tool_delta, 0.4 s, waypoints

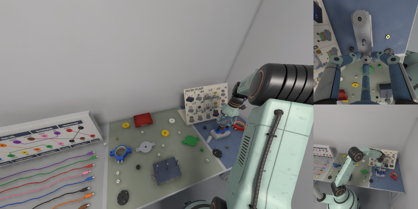R 447 542 467, -1 100 0, -33 -1 -94, 29, tips 0 -23 147, 19 12 147, -19 12 147. Base. Camera 700, 0 64 77, 100 0 0

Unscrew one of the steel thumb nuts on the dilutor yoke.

R500500500500500501490t500505500i495497500m504497500 B500500500
